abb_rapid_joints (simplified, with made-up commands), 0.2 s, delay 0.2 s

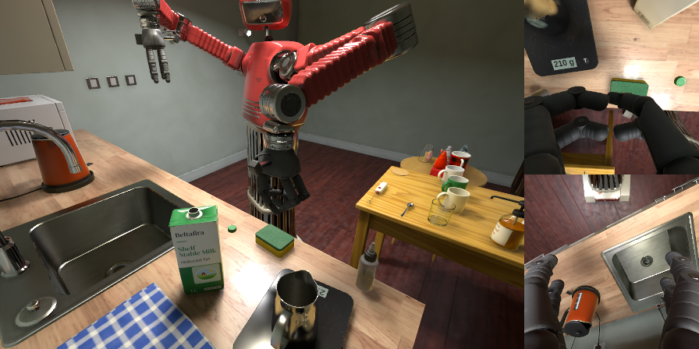R joints 119 7 -93 77 117 -97 -19, 470 41 411, 0 0 -100, 0 100 0, 126, tips 18 -74 147, 18 74 147, -18 74 147, -18 -74 147. L joints 30 109 -51 105 -82 62 -64, 312 633 160, 7 7 -100, 42 -91 -3, 0, tips 0 0 147, 18 -11 108, -18 -11 108, -18 11 108. Torso joints 569. Camera 540 1051 483, -38 -81 -44, -91 42 -1
T_ROB_R: MoveAbsJ [118.9,6.9,-92.8,76.5,117.2,-97.0,-19.4], v10, fine, tool0;
T_ROB_R: g_MoveTo 126.1;
T_ROB_R: Set_thumb [18.4,-73.8,146.7];
T_ROB_R: Set_index [18.4,73.6,146.7];
T_ROB_R: Set_middle [-18.4,73.6,146.7];
T_ROB_R: Set_ring [-18.4,-73.6,146.7];
T_ROB_L: MoveAbsJ [29.8,109.5,-51.2,104.8,-82.0,62.4,-64.2], v10, fine, tool0;
T_ROB_L: g_MoveTo 0.0;
T_ROB_L: Set_thumb [0.0,0.2,146.7];
T_ROB_L: Set_index [18.4,-11.3,108.2];
T_ROB_L: Set_middle [-18.4,-10.9,108.2];
T_ROB_L: Set_ring [-18.4,11.0,108.2];
Set_torso [569.2];

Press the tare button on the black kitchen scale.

T_ROB_L: MoveAbsJ [27.5,104.5,-57.8,94.3,-84.8,52.3,-68.2], v300, fine, tool0;
T_ROB_L: Set_thumb [0.0,0.3,146.9];
T_ROB_L: Set_index [18.4,-12.0,108.9];
T_ROB_L: Set_middle [-18.4,-11.1,108.1];
T_ROB_L: Set_ring [-18.4,11.1,108.1];
